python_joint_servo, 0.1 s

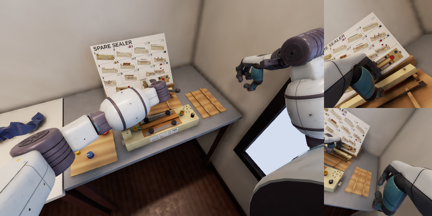R joints 10 43 38 129 46 -100 14, 471 -558 1080, 0 -1 -100, 97 -25 1, 10, tips 24 37 133, 26 80 136, 9 55 92. L joints 76 2 -85 76 2 -71 82, 793 -256 885, 36 -2 -93, -93 7 -36, 35, tips 21 -31 153, 34 -86 155, 9 -86 154. Torso joints 524. Base. Head -24 48. Camera 153 -32 1497, 61 -27 -75, -41 -91 0
right.servo_j([0.173, 0.749, 0.663, 2.254, 0.806, -1.744, 0.252])
right.gripper.move(0.010)
right.move_thumb(0.024, 0.037, 0.133)
right.move_index(0.026, 0.080, 0.136)
right.move_middle(0.009, 0.055, 0.092)
left.servo_j([1.326, 0.034, -1.480, 1.327, 0.035, -1.236, 1.430])
left.gripper.move(0.035)
left.move_thumb(0.021, -0.031, 0.153)
left.move_index(0.034, -0.086, 0.155)
left.move_middle(0.009, -0.086, 0.154)
torso.move(0.524)
base.move(0.000, 0.000, 0.000)
head.move(-0.419, 0.845)

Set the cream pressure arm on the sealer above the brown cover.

right.servo_j([0.174, 0.750, 0.665, 2.254, 0.808, -1.745, 0.253])
left.servo_j([1.320, 0.030, -1.492, 1.311, 0.024, -1.221, 1.445])
left.gripper.move(0.034)
left.move_middle(0.009, -0.085, 0.155)
